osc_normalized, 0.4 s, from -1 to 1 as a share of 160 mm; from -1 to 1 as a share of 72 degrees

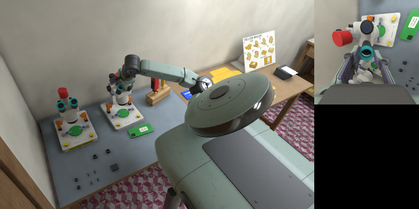R 721 79 317, 52 3 -86, -85 -6 -52, 37. Base. Camera -111 397 1036, 60 -40 -69, -51 -86 6

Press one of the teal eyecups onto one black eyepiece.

[0.028, 0.000, -0.052, 0.000, 0.000, 0.000, 1.00, 0.000, 0.000, 0.000]
